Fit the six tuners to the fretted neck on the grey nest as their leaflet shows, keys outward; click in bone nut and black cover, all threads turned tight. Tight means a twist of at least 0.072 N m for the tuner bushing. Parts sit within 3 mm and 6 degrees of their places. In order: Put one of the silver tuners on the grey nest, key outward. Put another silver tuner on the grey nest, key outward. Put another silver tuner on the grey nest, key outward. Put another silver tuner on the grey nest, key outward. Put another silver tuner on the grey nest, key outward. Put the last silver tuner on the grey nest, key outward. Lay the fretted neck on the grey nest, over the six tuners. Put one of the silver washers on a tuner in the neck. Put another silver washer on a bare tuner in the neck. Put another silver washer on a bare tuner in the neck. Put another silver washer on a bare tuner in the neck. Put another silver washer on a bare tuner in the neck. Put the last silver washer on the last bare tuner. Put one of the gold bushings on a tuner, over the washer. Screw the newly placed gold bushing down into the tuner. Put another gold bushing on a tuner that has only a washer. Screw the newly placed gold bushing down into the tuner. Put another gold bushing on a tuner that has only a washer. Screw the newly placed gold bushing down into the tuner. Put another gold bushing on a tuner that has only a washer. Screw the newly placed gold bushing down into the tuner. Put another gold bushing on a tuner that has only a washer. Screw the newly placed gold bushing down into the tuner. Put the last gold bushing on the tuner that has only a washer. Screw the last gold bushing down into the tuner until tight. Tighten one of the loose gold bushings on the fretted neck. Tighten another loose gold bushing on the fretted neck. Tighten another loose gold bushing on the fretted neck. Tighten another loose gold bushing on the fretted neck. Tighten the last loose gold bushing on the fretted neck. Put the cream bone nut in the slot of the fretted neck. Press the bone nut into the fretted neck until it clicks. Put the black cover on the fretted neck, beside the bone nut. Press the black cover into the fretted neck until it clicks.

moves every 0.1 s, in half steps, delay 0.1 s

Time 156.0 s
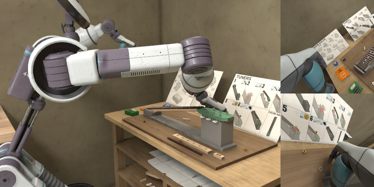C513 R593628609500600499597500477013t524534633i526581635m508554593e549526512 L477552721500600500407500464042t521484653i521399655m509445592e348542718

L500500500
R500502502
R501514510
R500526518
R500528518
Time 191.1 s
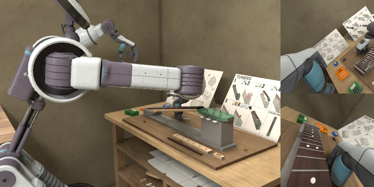C513 R551635664500600500492500600000t524543633i527573635m509554587e546552530 L477552721500600500407500464042t521484653i521399655m509445592e348542718

hold
R500500498m500500496
R500476498e502478498
R500444498e506460497
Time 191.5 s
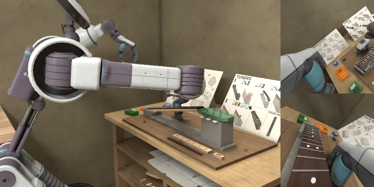C513 R551635664500600500492500600000t524543633i527573635m509554582e546552530 L478552721500600500407500464042t521484653i521399655m509445592e348542718

R502410498t500503499m500501499e507446487
R501400492500502500500t500502499i500498499m500501500e508444481
R508396475m500501502e509440465
R517410449500502502500m500500503e511448445
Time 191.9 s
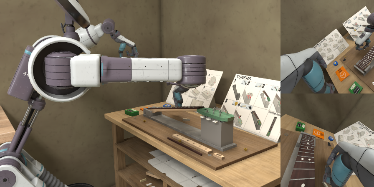C513 R551616663501600500493500600000t524543633i527573635m509555581e547541528 L477552721500600500407500464042t521484653i521399655m509445592e347541718

R525430426500504502500
R528448408500506502500
R531462398498506502500i500497499e503480402
R534468395498506502500t500503499m500500499e497478397
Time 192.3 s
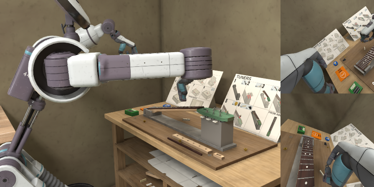C513 R556602646500600501496499600000t524543633i527573635m509555584e549533512 L478552721500600500407500464042t521484653i521399655m509445592e348542718

R532472394m500500498e493484397
R532474394498504502500e489486399
R532474396498506502500i501496499m500500498e485490400
R534470397500506500500e481488404
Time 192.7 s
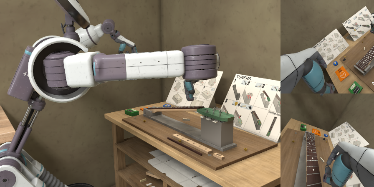C513 R563596624500600500500500600000t524543633i527572635m509555582e548529490 L477552721500600500407500464042t521484653i521399655m509445592e347542717

R534472395498506500500e477488405
R534472395498506502500e474490411
R532472396498506502500e470494411
R532472396498506502500e468498415
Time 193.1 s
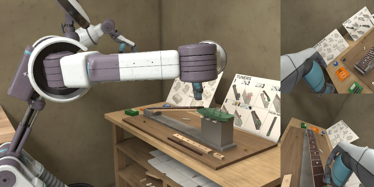C513 R570590602500600500504500600000t524543633i527572636m509555581e543526470 L477552721500600500407500464042t521484653i521399655m509445592e347541717

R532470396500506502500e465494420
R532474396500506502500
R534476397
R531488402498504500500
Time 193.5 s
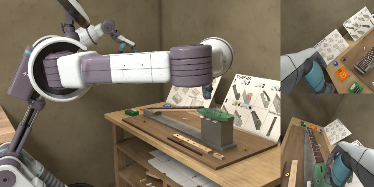C513 R576583580500600501509499600000t524543633i527572636m509555581e535526451 L477552721500600500407500464042t521484653i521399655m509445592e347541717

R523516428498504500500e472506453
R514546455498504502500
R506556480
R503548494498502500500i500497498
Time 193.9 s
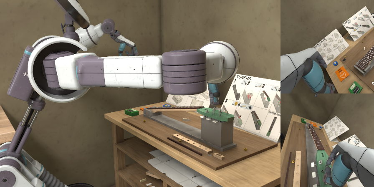C513 R580588566500600500511500599000t524544633i527571635m509555581e529528441 L477552720500600500407500464042t521484653i521399655m509445592e347541718

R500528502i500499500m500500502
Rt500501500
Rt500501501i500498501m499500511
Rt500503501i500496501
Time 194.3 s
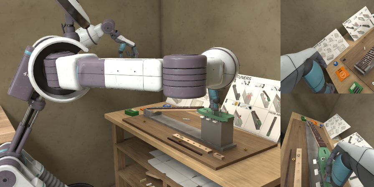C513 R580593566500600500512500599000t524546632i528569635m509555583e529531440 L478552721500600500407500464042t521484653i521399655m509445592e348541718

Rt500504501
R502494500t500497500i500505500
R502478500t500492500i499510499
R498466502500502500500t500489500i499512499
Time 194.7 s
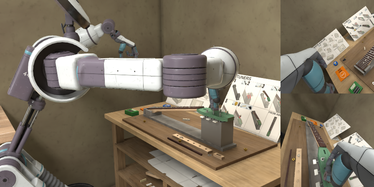C513 R580592566500600500512500599000t524547633i528569636m508555592e529531440 L478552721500600500407500464042t521484653i521399655m509445592e347541718

R488466503500508500500t500491500i499509500e495478493
R477478508500520500500i499505500
R465494515500534500500
R454514518500544500500
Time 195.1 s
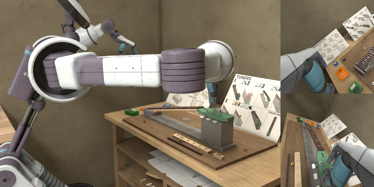C513 R577587567500600500522500598011t524536633i526580635m508555592e528527439 L478552721500600500407500464042t521484653i521399655m509445592e347541718

R450522522500550500500
R448524521500554500500
R446522523500556498500
R442524525500558498500
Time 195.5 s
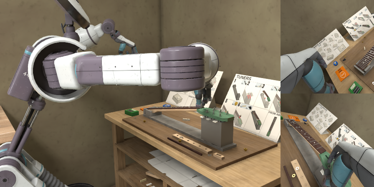C513 R566591571499600500557501582011t524536633i526580635m508555592e527526438 L478552721500600500407500464042t521484653i521399655m509445592e347541718

R440528525500560498500
R439532527500562498500
R443538525498564498500
R446546523498566500500e549520597
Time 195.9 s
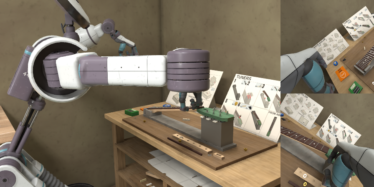C513 R554597577500600501587500550011t524536633i526580635m508555592e532529446 L477552720500600500407500464042t521484653i521399655m509445592e348541718

R456556520498566500500
R466564515496564500500
R477570510496560500500e535546596
R489572505496554500500e525548581
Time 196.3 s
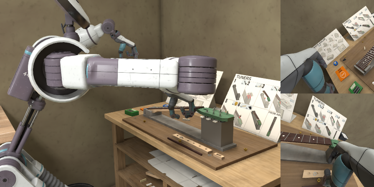C513 R545609580500600501600500504011t524536633i526580635m508555592e541535465 L477552721500600500407500464042t521484653i521399655m509445592e348541718

R496566500496540500500e515544560
R498558500496526500500
R500546498498514500500
R500532500
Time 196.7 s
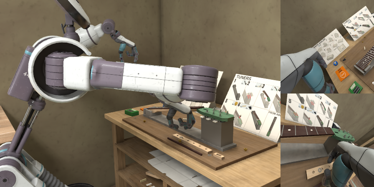C513 R545622581500600500598500478011t524536633i526580635m508555592e545545477 L478552721500600500407500464042t521484653i521399655m509445592e348541718

R500520500
hold
hold
hold
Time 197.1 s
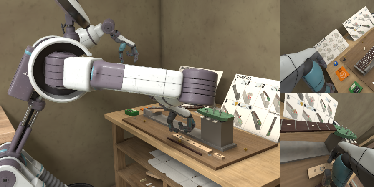C513 R545626581500600500597500477011t524536633i526580635m508555592e545548478 L478552721500600500407500464042t521484653i521399655m509445592e348541718

R499514506
R501526514
R501528514e502512518
R503522508e501506512
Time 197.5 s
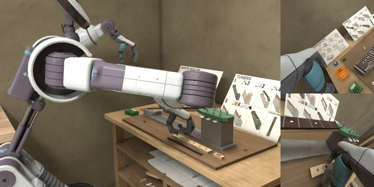C513 R545629583500600500597500477011t524536633i526580635m508555592e545550480 L477552721500600500407500464042t521484653i521399655m509445592e348541718

R502518504
R498518500
hold
hold
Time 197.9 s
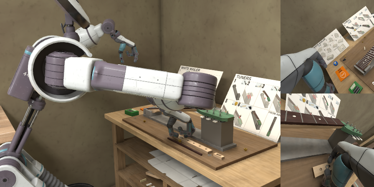C513 R545633583500600500597500477011t524536633i526580634m508555592e545552482 L477552721500600500407500464042t521484653i521399655m509445592e347541718

R500504500t500502500i500499501
Rt500506500i500496501
Rt500505500
Ri501496501
Rt500502500i500501500
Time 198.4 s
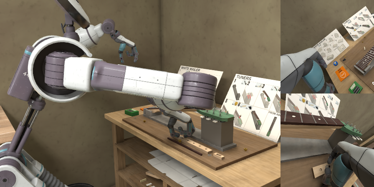C513 R545633583500600500597500477005t524541633i526578635m508555592e545552482 L478552720500600500407500464042t521484653i521399655m509445592e347541718

Ri500501500
Rt500502500
Rt500503500
Rt500503500i500501501
Rt500503500
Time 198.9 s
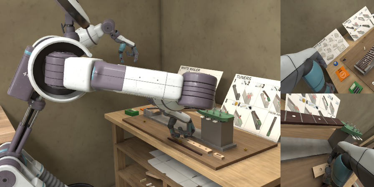C513 R545633583500600500597500477003t524543633i526579634m508555592e545552482 L477552721500600500407500464042t521484653i521399655m509445592e347541718

Rt500503500
hold
Rt500502500
Rt500503500
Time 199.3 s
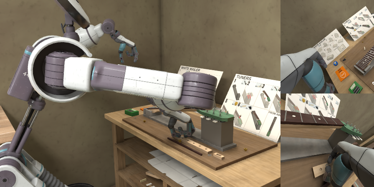C513 R545633583500600500597500477000t524547633i527579635m508555592e545552482 L477552721500600500407500464042t521484653i521399655m509445592e347541718

hold
Rt500503500
Rt500498500
Rt500500499i500498500m500500499
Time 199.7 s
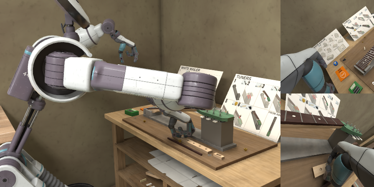C513 R545633583500600500597500477000t525550633i527579635m508555592e545552482 L477552721500600500407500464042t521484653i521399655m509445592e347541718

Rt500501498i500497499m501500496
hold
Rm500500496
Ri500498500m500500496
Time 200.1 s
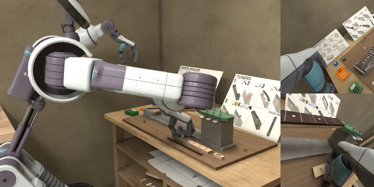C513 R545633583500600500597500477000t524549632i526578634m509555589e545552482 L478552721500600500407500464042t521484653i521399655m509445592e347541718

Rm500500496
Rm500500496
Rm500500496
R498502500500502500500
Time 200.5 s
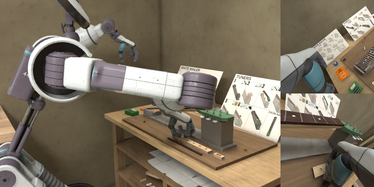C513 R545633583500600500597500477000t524549632i526578634m509555584e545552482 L477552721500600500407500464042t521484653i521399655m509445592e347541718

hold
R498504500500498502500m500500499
hold
hold
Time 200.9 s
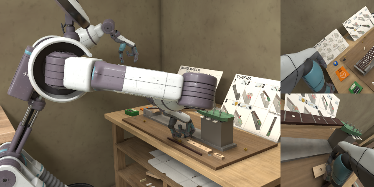C513 R545633583500600500597500476000t524549632i526578634m509555581e545552481 L478552721500600500407500464042t521484653i521399655m509445592e347541718

R498502500498500500500t500501500
Rt500501500i500499500
Rt500499500i500501500
hold
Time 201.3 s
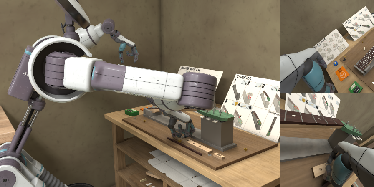C513 R545633583500600500597500477000t524549632i526578634m509555581e545552482 L478552721500600500407500464042t521484653i521399655m509445592e347541718

Rt500498500i500501500
R500502500t500498500i500502500
Rt500497500i499504500
Rt500492500i499507501m500499504
Rt500489501i499508501m500500507
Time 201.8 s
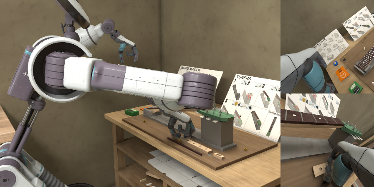C513 R545633583500600500597500477001t524547632i526580633m509555581e545552482 L477552721500600500407500464042t521484653i521399655m509445592e347541718

Rt500491501i499507502m500500508
Ri499505502m500500507
Rt500497501i499502502m500500505
R500502500500502500500t500498500i500496501
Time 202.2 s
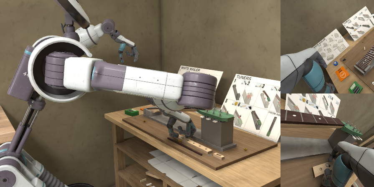C513 R545633583500600500597500477014t524536633i525588634m509554590e545552482 L477552721500600500407500464042t521484653i521399655m509445592e347541718

hold
R500500500i501495500
R500484500500498502500t500501500i500499500
R498464498t500503499i500498498m500500497e501480492
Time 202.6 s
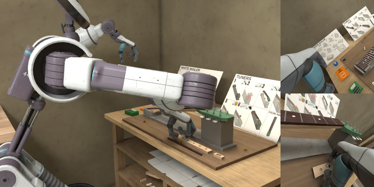C513 R545632583500600500597500476015t524534633i525585636m509554592e545552482 L478552721500600500407500464042t521484653i521399655m509445592e348541718

R499462490t500504499i500498499m500499496e501472486
R498474482m500500496
R499488486t500498501i500499501m500500503
Rt500498500i500499500m500500503
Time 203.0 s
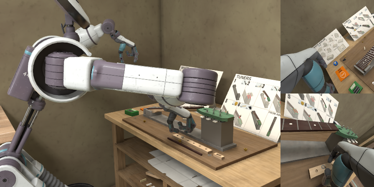C513 R545626581500600500597500477010t524538632i526582634m509554589e545548479 L477552721500600500407500464042t521484653i521399655m509445592e348542718

R500500500500500500500t500497501i500500501m500500504
hold
R500500500500504500500t500501500i500499500
R500500502500518500500t500501500
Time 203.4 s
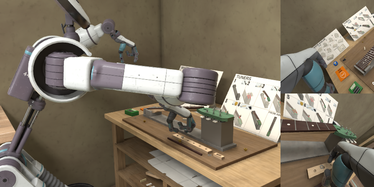C513 R545625581500600500597500477013t524535633i526582635m509554593e545547478 L478552721500600500407500464042t521484653i521399655m509445592e348541718

R500502504500532500500t500503499i500497499m500500498e507512535
R500502504500546500500t500502500i500498500m499500500e513484555
R500500504498554500500t500501500i500499500m500500499e516458572
R500498504498552500500t500502499i500498499m500500496e514446570
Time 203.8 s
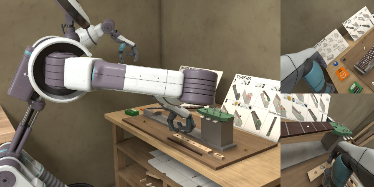C513 R544626581500600501590501457009t524537633i526580635m508554592e546548485 L478552720500600500407500464042t521484653i521399655m509445592e348542718

R500498504498542500500t500500501i500499500m500500501e511446555
R502498500498526500500t500499500i500499500m500500501
R502498500t500499501i500500501m500500503
hold
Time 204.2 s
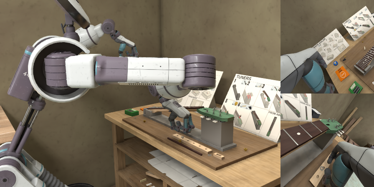C513 R544625582500600500573500432008t524538633i526579635m508554592e548539496 L477552721500600500407500464042t521484653i521399655m509445592e348541718

hold
R505514507e501500510
R511526513
R509528511
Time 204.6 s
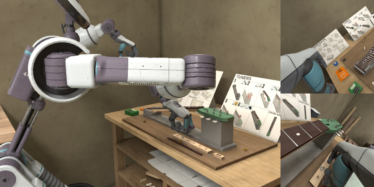C513 R545627582500600500573500431009t524537633i526579635m508554593e549539497 L478552720500600500407500464042t521484653i521399655m509445592e348541718

R505522507
R502520502
R500518500
hold
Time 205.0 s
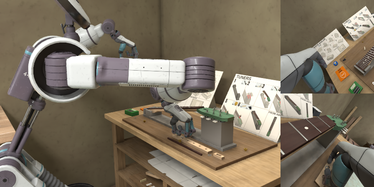C513 R546632584500600500573500431009t524537633i526579635m508554593e549542499 L478552721500600500407500464042t521484653i521399655m509445592e348542718

hold
Rt500502500i500499501
Rt500505500i500496501
hold
Rt500504500i500501500
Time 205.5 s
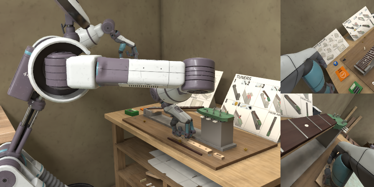C513 R546633584500600500572500431006t524540633i526578635m508554593e549542499 L478552721500600500407500464042t521484653i521399655m509445592e348542718

R498506502t500503500i500501500
Rt500503500
Rt500503500
Rt500503500i500500501
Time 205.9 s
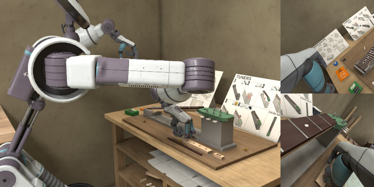C513 R546633584500600500572500431002t524544633i526578635m508554593e549542499 L477552721500600500407500464042t521484653i521399655m509445592e348542718

Rt500503500
Rt500503500
Rt500503500
Rt500503500
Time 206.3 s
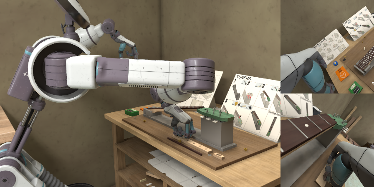C513 R546633584500600500572500431000t524547633i526578635m508554593e549542499 L477552721500600500407500464042t521484653i521399655m509445592e348542718

Rt500503500
Rt500500499i500499500m500500499
Rt500501498i500497499m500500496
hold
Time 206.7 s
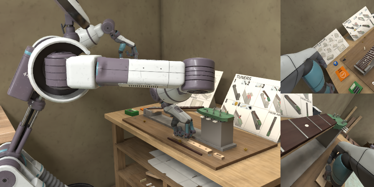C513 R546633584500600500572500431000t524549633i526578635m508554593e549542499 L477552721500600500407500464042t521484653i521399655m509445592e348542718

Rm500500496
Rm500500496
Rm500500496
Rm500500496
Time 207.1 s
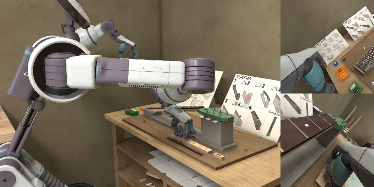C513 R546633584500600500572500431000t524548633i526578634m509554587e549542499 L477552721500600500407500464042t521484653i521399655m509445592e348542718

Rm500500496
hold
Rm500501497
R498504500500502500500
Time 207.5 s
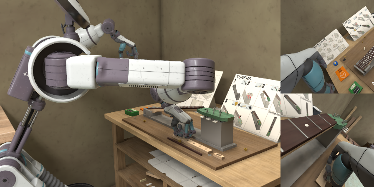C513 R546633584500600500572500431000t524548633i526578634m509554582e549542499 L477552721500600500407500464042t521484653i521399655m509445592e348542718

R498504500500500500500
hold
hold
Rt500501500i500499500
Rt500501500i500499500
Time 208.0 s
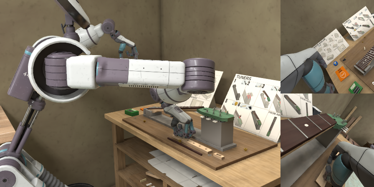C513 R546633584500600500572500431000t524548633i526578634m509555581e549542499 L477552721500600500407500464042t521484653i521399655m509445592e348542718

Rt500499500i500501500
hold
Rt500498500i500502500
R500502500t500497500
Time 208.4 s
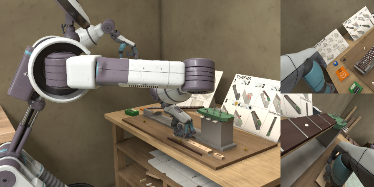C513 R546633584500600500572500431000t524548633i526578634m509555581e549542499 L477552721500600500407500464042t521484653i521399655m509445592e348542718

Rt500492501i499506501m500500501
Rt500486501i498509501m500499506
Rt500485502i498509501m500500507
Rt500488501i499507501m500500507
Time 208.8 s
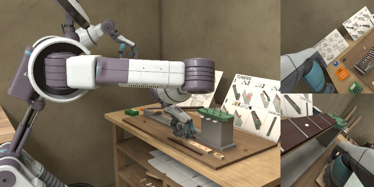C513 R546633584500600500572500431008t524541633i526583634m509555583e549542499 L477552721500600500407500464042t521484653i521399655m509445592e348542718

Rt500495500i499502501m500500507
Rt500501500i500497501
Rt500503500i500496501
Rt500503500i500496501
